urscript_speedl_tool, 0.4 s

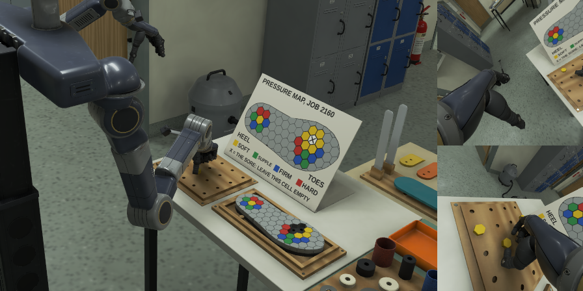R -8 968 1553, 0 100 0, 19 0 98, 21, tips 17 22 107, 17 72 108, 7 43 74, -10 40 65, -21 39 59. L -192 676 1750, 0 100 0, -76 0 -64, 96, tips 15 12 123, 21 -106 124, 4 -106 125, -13 -107 122, -28 -104 102. Base. Camera 1846, 3 49 87, 100 -6 0

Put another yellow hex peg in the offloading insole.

speedl(in_tool([-0.001, -0.002, 0.024, 0.00, 0.00, 0.04]), a=5) # right
rq_move(222) # right
set_thumb([0.003, 0.012, 0.000]) # right
set_index([0.002, -0.022, -0.001]) # right
set_middle([0.000, 0.000, 0.000]) # right
set_ring([0.000, 0.000, 0.000]) # right
set_little([0.000, 0.000, 0.000]) # right
speedl(in_tool([0.000, 0.000, 0.000, 0.00, 0.00, 0.00]), a=5) # left
rq_move(0) # left
set_thumb([0.000, 0.000, 0.000]) # left
set_index([0.000, 0.000, 0.000]) # left
set_middle([0.000, 0.000, 0.000]) # left
set_ring([0.000, 0.000, 0.000]) # left
set_little([0.000, 0.000, 0.000]) # left
set_base([0.000, 0.000, 0.000])
